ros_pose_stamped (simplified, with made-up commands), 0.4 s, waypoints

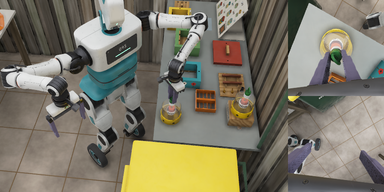R 319 -452 390, 0 0 -100, 0 -100 0, 128. L 413 115 169, 0 0 -100, -98 21 0, 29. Base. Camera 1113 -739 1549, -46 42 -78, 68 73 -1
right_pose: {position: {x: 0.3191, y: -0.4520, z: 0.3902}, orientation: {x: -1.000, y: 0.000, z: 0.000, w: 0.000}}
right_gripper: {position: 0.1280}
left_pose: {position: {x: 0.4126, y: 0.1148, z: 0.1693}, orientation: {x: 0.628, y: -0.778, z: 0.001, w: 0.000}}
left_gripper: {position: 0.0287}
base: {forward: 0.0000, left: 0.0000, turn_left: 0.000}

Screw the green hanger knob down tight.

right_pose: {position: {x: 0.3198, y: -0.4516, z: 0.3905}, orientation: {x: -1.000, y: 0.000, z: 0.000, w: 0.000}}
left_pose: {position: {x: 0.4128, y: 0.1152, z: 0.1662}, orientation: {x: 0.253, y: -0.967, z: 0.001, w: 0.000}}
left_gripper: {position: 0.0189}
